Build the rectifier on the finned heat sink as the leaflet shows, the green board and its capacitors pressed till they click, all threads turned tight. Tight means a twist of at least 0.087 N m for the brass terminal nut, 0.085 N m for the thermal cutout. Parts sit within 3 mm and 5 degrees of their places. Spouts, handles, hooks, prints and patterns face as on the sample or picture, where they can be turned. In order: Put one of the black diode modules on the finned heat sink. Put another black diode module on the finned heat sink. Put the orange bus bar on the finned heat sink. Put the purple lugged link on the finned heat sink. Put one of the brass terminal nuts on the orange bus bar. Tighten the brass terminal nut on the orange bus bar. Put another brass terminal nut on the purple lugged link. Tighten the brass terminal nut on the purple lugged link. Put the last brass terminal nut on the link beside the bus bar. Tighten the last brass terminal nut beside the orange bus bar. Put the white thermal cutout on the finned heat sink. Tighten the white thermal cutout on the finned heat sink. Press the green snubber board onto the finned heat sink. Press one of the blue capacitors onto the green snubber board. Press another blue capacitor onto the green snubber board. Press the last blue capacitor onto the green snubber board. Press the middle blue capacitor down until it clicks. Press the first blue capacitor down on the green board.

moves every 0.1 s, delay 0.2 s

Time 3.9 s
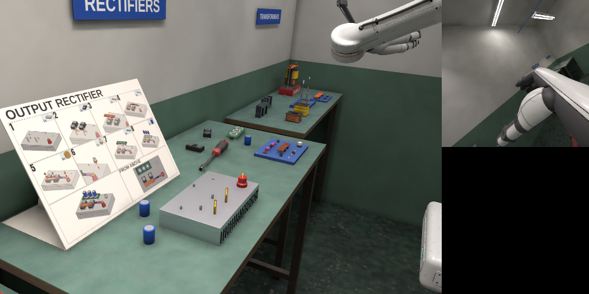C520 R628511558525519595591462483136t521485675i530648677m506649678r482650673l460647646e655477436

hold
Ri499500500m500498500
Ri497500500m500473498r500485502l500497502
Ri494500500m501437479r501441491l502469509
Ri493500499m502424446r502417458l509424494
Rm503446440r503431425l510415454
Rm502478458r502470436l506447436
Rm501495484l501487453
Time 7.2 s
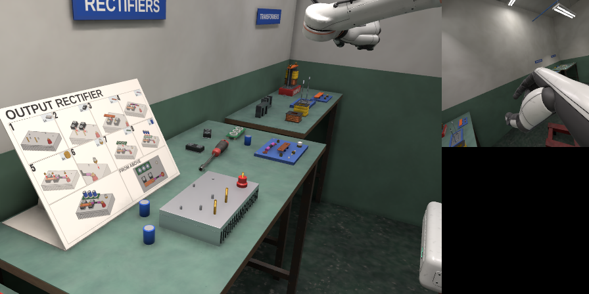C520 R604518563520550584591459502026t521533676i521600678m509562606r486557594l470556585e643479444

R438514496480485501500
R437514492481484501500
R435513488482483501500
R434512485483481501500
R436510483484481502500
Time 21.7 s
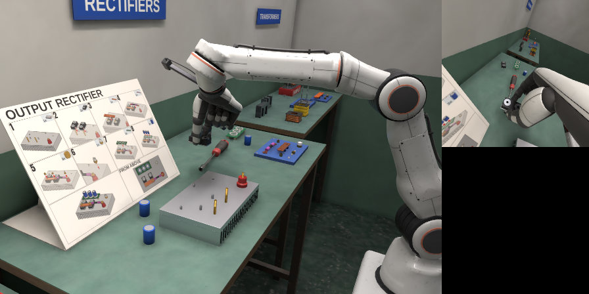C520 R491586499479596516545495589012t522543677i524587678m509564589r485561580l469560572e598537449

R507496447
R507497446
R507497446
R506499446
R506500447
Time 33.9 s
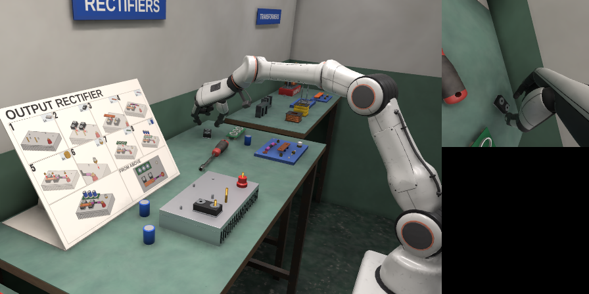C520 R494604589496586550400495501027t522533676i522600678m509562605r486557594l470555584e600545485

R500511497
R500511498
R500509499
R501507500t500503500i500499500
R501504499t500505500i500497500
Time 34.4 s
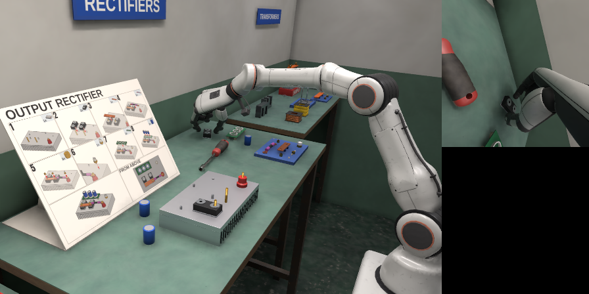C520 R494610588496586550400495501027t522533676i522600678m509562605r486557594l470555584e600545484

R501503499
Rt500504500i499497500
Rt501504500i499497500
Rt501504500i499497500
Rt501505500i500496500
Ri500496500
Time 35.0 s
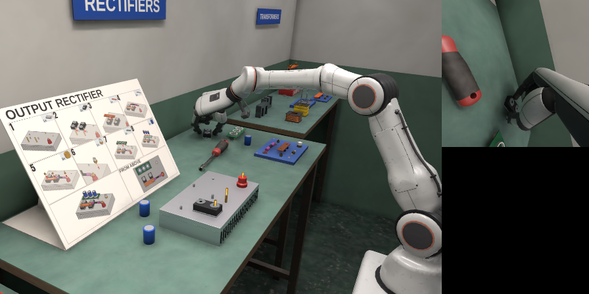C520 R494612588497586550400496501020t520537677i521597678m509561605r486557594l470555584e600545484

Rt502505500i500496500
Rt502505500i500496500
Rt502506500i500496500
Rt502506500i500496500
Rt502501499i500498500
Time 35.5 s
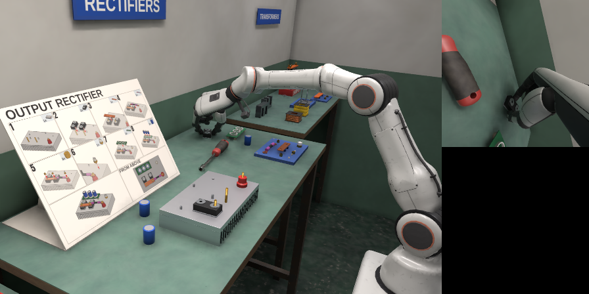C520 R494612588497586550400496501014t519541677i522591678m509561605r486557594l470555584e600545484

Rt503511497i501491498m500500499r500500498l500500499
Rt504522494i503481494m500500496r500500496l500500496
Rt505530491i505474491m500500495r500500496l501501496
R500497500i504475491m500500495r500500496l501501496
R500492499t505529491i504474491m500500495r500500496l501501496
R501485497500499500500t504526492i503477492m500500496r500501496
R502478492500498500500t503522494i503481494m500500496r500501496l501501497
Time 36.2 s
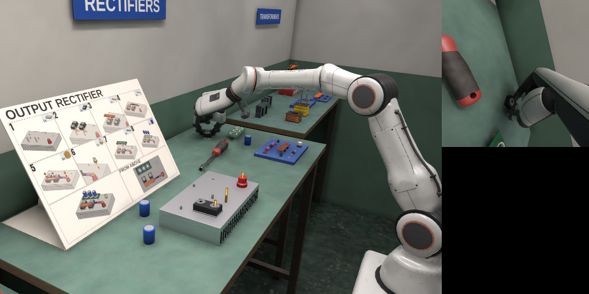C520 R494612588497586550400496501010t520544677i523589678m509562600r486557589l470556580e600545484

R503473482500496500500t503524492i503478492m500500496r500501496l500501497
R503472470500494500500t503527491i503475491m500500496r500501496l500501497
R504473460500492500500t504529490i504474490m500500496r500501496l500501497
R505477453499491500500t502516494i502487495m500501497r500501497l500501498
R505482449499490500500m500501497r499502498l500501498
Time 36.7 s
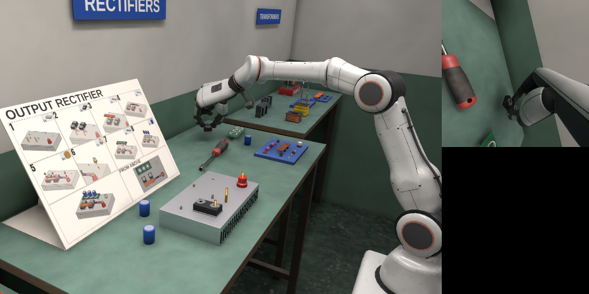C520 R494601580493586550400495495000t521556673i524576674m510562593r486558583l470558575e603541479

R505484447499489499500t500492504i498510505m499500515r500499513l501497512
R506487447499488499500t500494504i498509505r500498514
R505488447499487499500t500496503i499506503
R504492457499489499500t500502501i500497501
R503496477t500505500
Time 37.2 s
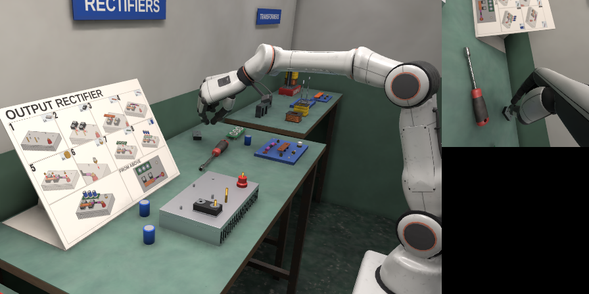C520 R497591553484586549403496475000t521554675i523582678m509561603r486557591l470555582e615533465

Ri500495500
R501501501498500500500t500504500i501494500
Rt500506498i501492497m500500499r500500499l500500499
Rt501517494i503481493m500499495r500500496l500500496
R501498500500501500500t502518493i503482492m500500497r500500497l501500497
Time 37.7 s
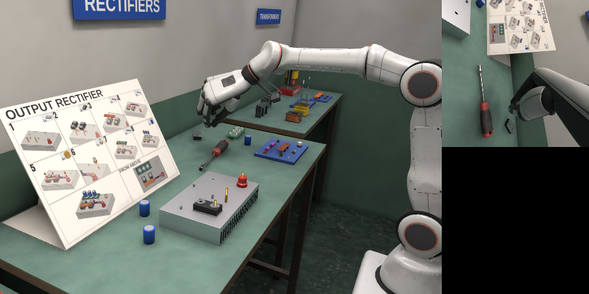C520 R498589542479586546406496466000t521558676i523578679m509562606r486557594l470555585e619531460

R500495503498503499500t501500498i501499498l501500499
R498493507496506499500t500472501i498526501m500500502r500500502l500500502
R496493513493510499500t500461501i498539501m500500503r500500503
R494494517491514498500t500463501i498536501l500500502
R494495521488518498500
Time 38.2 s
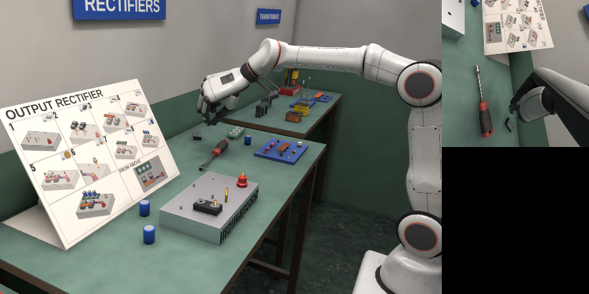C520 R497587543482588544404496471000t522554675i523580677m509562603r486557591l470555583e617532462

R494497522486521499500
R494499522486522500500
R494500521486522501500
R495500519486522503500
R497501519487522504500t500501500i500499500
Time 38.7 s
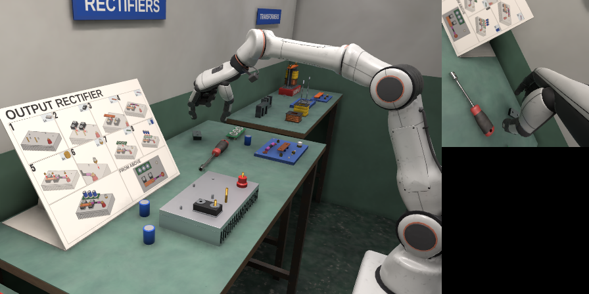C520 R494586553498597525400496505051t522517676i521616678m509562605r486557594l470555584e606537472

R497502518487521505500
R498503518487521507500
R498503517488521508500
R499504516489521508500
R499505516490522509500
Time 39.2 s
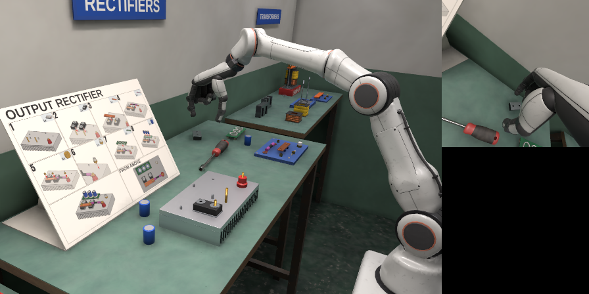C520 R491588562496600499411497546050t522518676i521615678m509562605r486557594l470555584e599544481

R499507516490522511500
R499506515491522512500
R500508515492522512500
R500511513493521513500
R500513512494521514500
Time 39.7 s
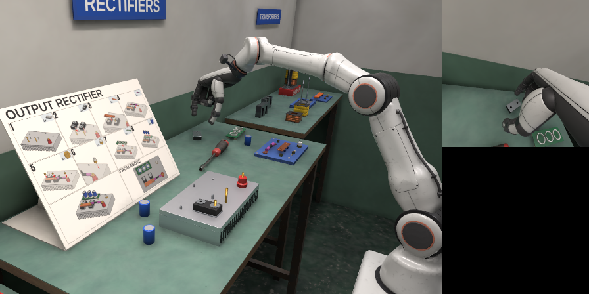C520 R489591570475595483438497578050t522518676i521615678m509562605r486557594l470555584e600544483

R501515511495521513500
R501517508496520512500
R500517504498516510500
R500514501499511508500
R501511500500508505500
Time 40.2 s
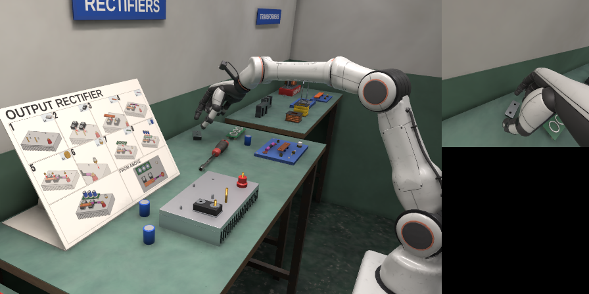C520 R488598578447584487473498596050t522518676i521615678m509562605r486557594l470555584e605540479

R501509500500505503500
R500505500
R501504500
hold
hold
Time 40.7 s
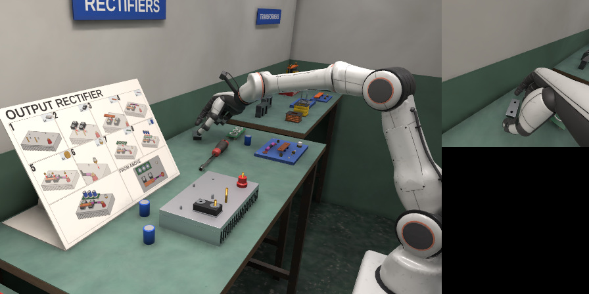C520 R487604579438579493486498599050t522518676i521615678m509562605r486557594l470555584e606539477

hold
hold
hold
R500501501
R499504503500501500500
R499507504
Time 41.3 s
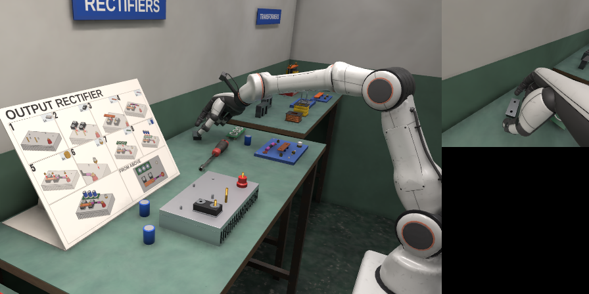C520 R487605579439579493486498599050t522518676i521615678m509562605r486557594l470555584e606539477

R498508504
R499509503
R501509501
R502507499
R501505499t500503500i500498499
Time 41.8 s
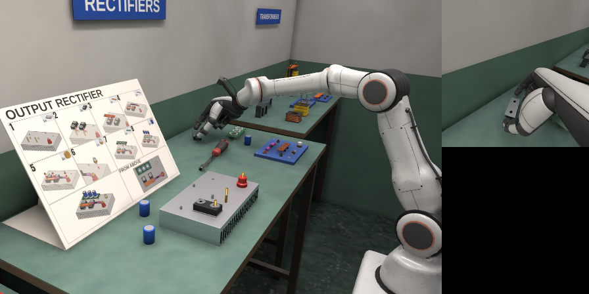C520 R486609581439579494487498599050t522518676i521615678m509562605r486557594l470555584e604541479

R500503499t500505500i500495499
R500502499i500495500
R501501499t500504500i500495500
Rt499504500i500496500
Rt499504500i500495500
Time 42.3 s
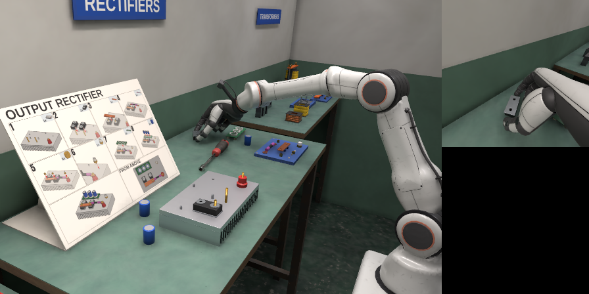C520 R486612581439579494487498599043t522521676i521610678m509562605r486557594l470555584e603541479

Rt499505500
Rt499505500i500501500
Rt499505500
Rt498505500
Rt498505500
Rt498505500
Rt499507499i501494500m500500499r500500499l500500499
Rt499516497i501484498m500500496r500500496l500501497
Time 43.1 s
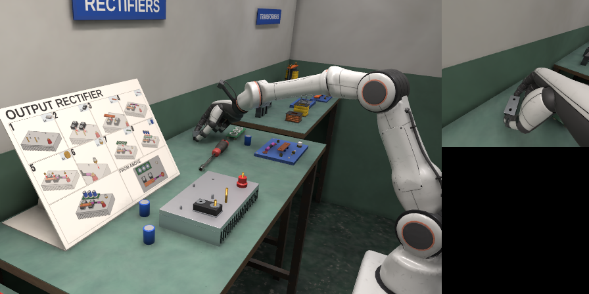C520 R486612580439579493487498599036t523527677i521608678m509562605r486557594l470555584e603541479

Rt501527494i503474495m500500495l501501496
Rt501529493i503473494m500500495r500500496l501501496
Rt500531492i503471493m500500496r500500496l501501496
Rm500500496r500500496
Rm500500496r500501496l500501497
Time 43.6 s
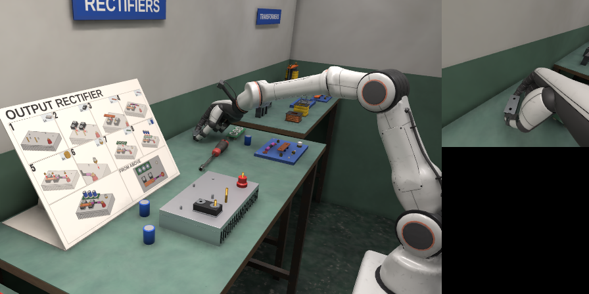C520 R486612580439579493487498599030t523531677i522605678m509562600r486557589l470556580e603541479

Rm500500496r500501496l500501497
Rm500500496r499501496l500501497
R501499500m500500496r499501496l500501497
R501496500m500501496l500501497
R501491500r500502498l500501498
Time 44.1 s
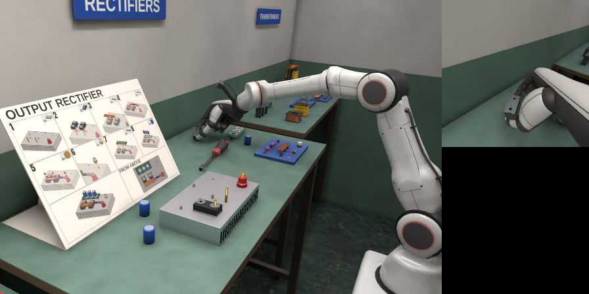C520 R486612580439579493487498599030t523532676i521604678m509562594r486558583l470558575e603541479

R501484498501498498500
R503480494501496495500
R507477486502493492500t503530492m500501499r499502499
R510478478503489488500
R512480472504486485500
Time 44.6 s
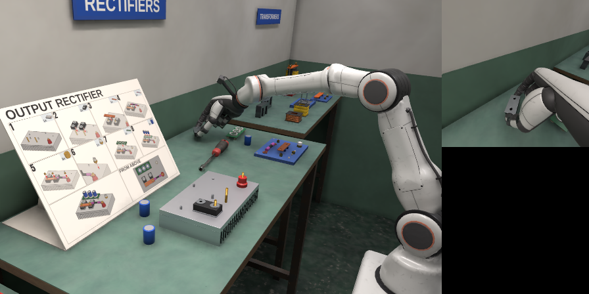C520 R487607580442581493484498599030t521532676i521605678m509563590r486560580l469560572e604540478

R514483468505484482500
R514487467506483481500
R513489467508482481500
R512493469509482482500
R512495469509482482500
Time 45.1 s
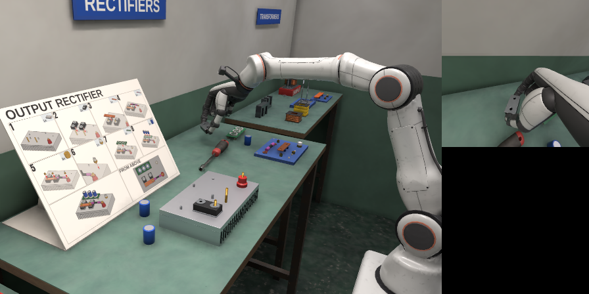C520 R495598565469594490459497591031t521532676i521605678m509564589r485561579l469560572e608537472

R512496469511482483500
R512497469512482484500
R512498468513483485500
R512499469513483486500
R513500468515483487500
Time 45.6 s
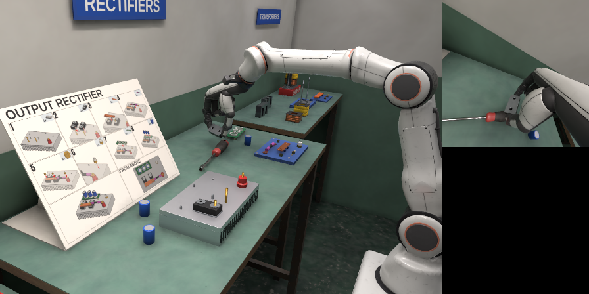C520 R503596550501600506431496572031t522532676i521605678m509564589r485561579l469560572e613533463

R514501468516483488500
R515501468516483489500
R516503468516483490500
R517505465517483492500
R518507464517484493500
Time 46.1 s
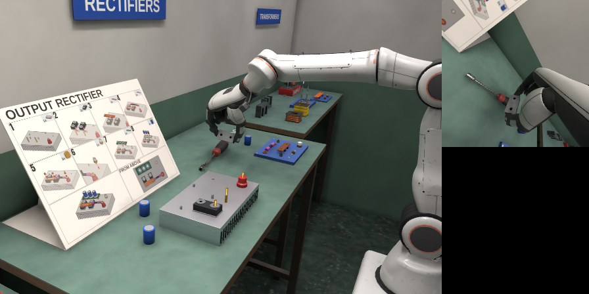C520 R511596535516591538411496546031t522532676i521605678m509564589r485561579l469560572e625530452

R519509464517484494500
R520512464516485495500
R517513470513488497500
R513515478509491498500
R509515486506494499500
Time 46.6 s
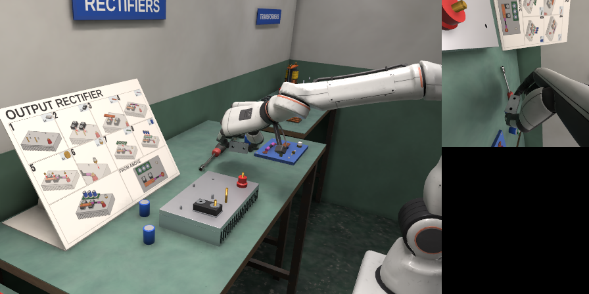C520 R521600517508571570401497515031t522532676i521605678m509564589r485561579l469560572e647530444

R506514493504497499500
R503511497502498499500
R501508499
R500506500
R500505501
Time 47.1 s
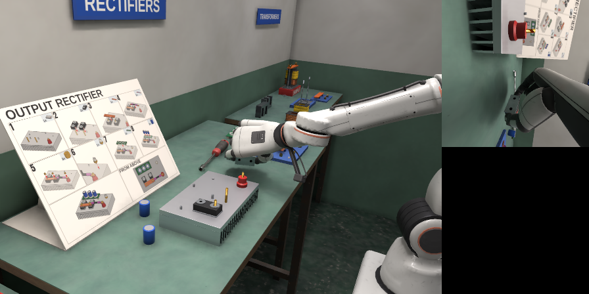C520 R525607511501561579400497503031t522532676i521605678m509564589r485561579l469560572e655531443

hold
hold
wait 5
R500500501
hold
hold
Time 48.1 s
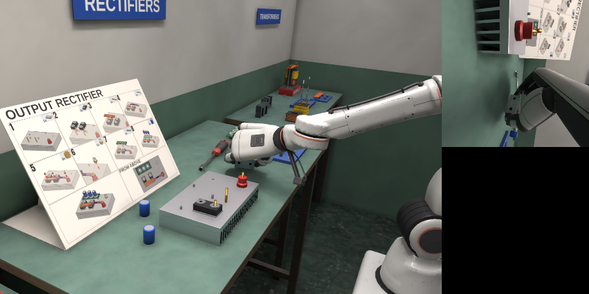C520 R525609511501561579400497503031t522532676i521605678m509564589r485561579l469560572e654531443

hold
R501503500
R501505500
R500506500
R500504500
hold
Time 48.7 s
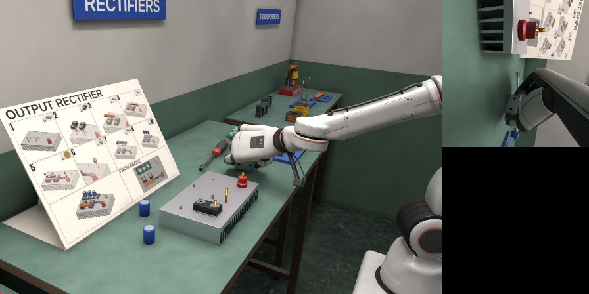C520 R525610511501561579400498503031t522532676i521605678m509564589r485561579l469560572e653531443

Rt503529493
hold
hold
Rt502515497i502485497
Rt499500500i500500501
Rt500499500i500501500
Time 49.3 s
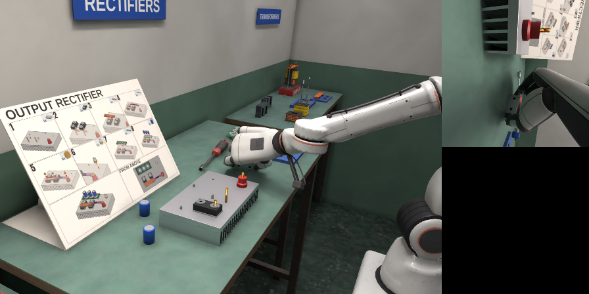C520 R525611511501561579400498503031t522532676i521605678m509564589r485561579l469560572e653531443

Rt500499500i500501500
Rt500499500i500501500
Rt500498500i500502500
Rt500489500i500508500m500498506r500498505l501497503
Rt500490500m500497510l500498504
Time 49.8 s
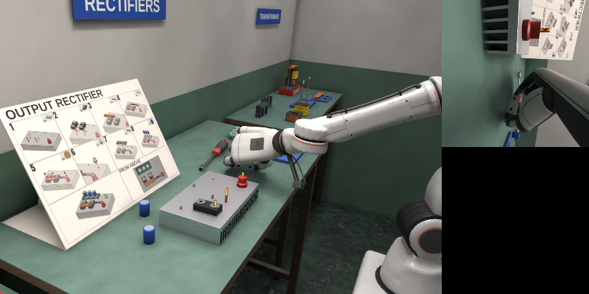C520 R525611511501561579400498503035t522530677i521608678m509564589r485561579l469560572e653531443

Rt500493500i501503500m500497511r501496506l501497508
Rm500500509r500499507l500500505
Rm500501506r500499506l501500503
Ri500499500m500501504r500500506l501500502
R500500501498500500500r500500503l501500502
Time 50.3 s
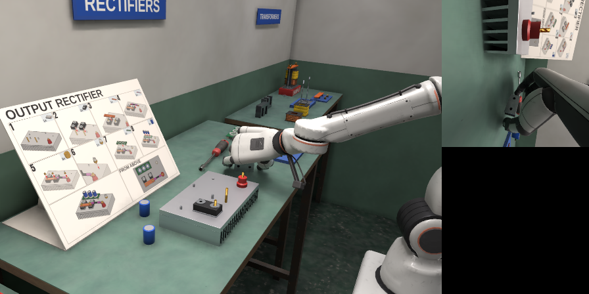C520 R525611511501561579400497503046t522520677i521614678m509561601r486557587l469556580e653531443

R501499502494500500500r500500503l500500502
R501498503490500501500l500500502
R501496503488500501500
R501497503488500501500l501499501
R501497503488499501500l501499501
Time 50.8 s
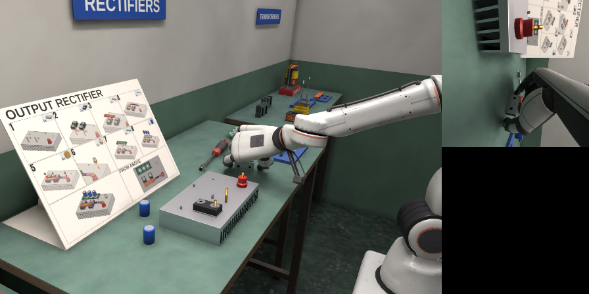C520 R525611511501568574400497503047t522519677i521613678m509562605r486557593l469557583e653531442

R501498503488499501500l501499501
R501497503487500501500
R501498503487500500500
R501499503487500500500
R500499504485500501500
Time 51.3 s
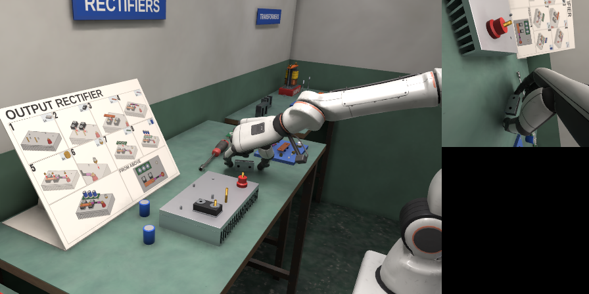C520 R525611512500582557400497503047t522519677i521613678m509562605r486557594l470555584e652531440

R500498504482500501500
R501498505479499501500
R501498507476499502500
R500499508475499502500
R500500508474500501500
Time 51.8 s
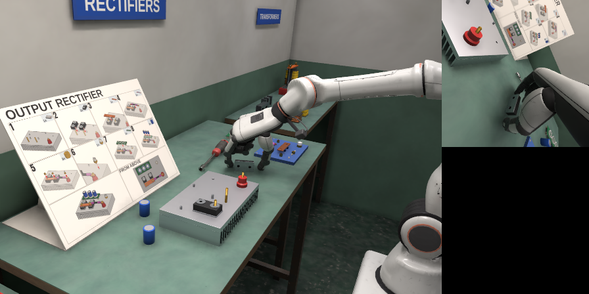C520 R525611512499596530400498503047t522519677i521613678m509562605r486557594l470555584e644530441

R501501507473500501500
R501501507472499501500
R501502507473499501500
R501503507474500501500
R502504507474500501500
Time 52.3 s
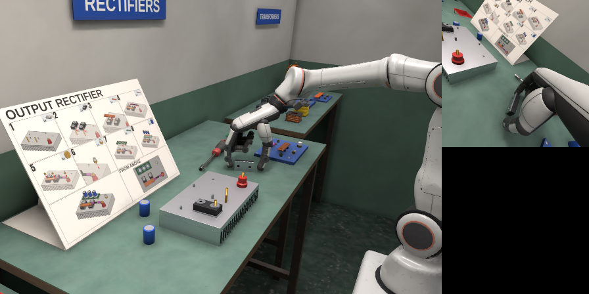C520 R525611514497598482400497503047t522519677i521613678m509562605r486557594l470555584e628529454

R501503506477500501500
R501504504480500500500
R501503502485499500500
R501502501491499500500
hold
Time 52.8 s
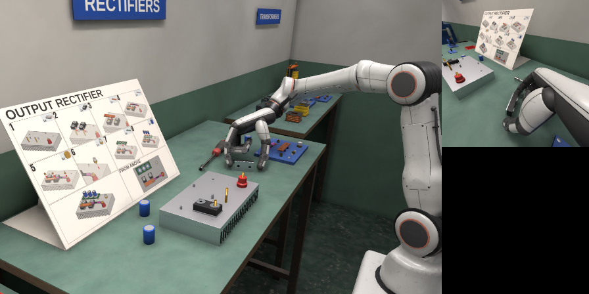C520 R525611515496582442400497503047t522519677i521613678m509562605r486557594l470555584e617534473

Rt499501500
hold
hold
R499501501498500500500t499503500i500498500
R497501502496500500500t500509499i501491499m500500498r500501497l500501498
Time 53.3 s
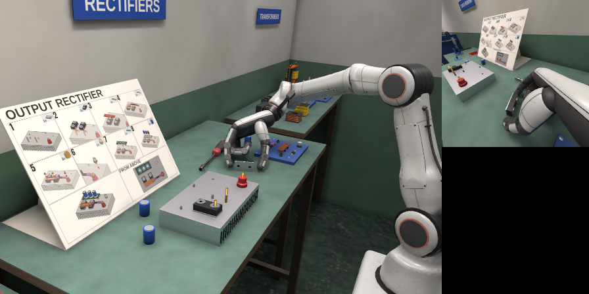C520 R525611515496577436400498503046t522520677i521613678m509562605r486557594l470555584e615536476

Rt500518498i501482498m500500495r500500496l501500496
R499500500499500501500t501529495i502473495r500500496l501501496
Rt501528494i502474494m500500495r500500496l501501496
Rt501529494i503473494m500500496r500500496l501501496
Rt501529493m500500496r500500496
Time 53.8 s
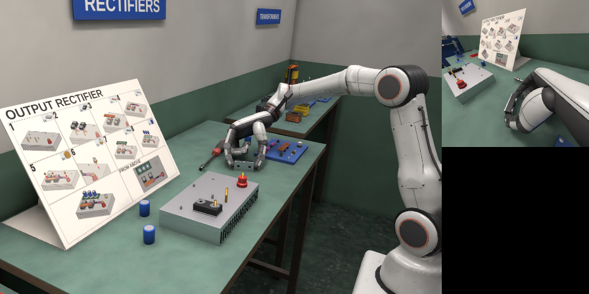C520 R524611516496574433400498503031t522529676i522603677m509562600r486557590l470556580e614537479

Ri504472493m500500496r500501496l500501497
Rm500500496r500501496l500501497
Rm500500496r499501496l500501497
Rm500501496r499501497l500501497
hold
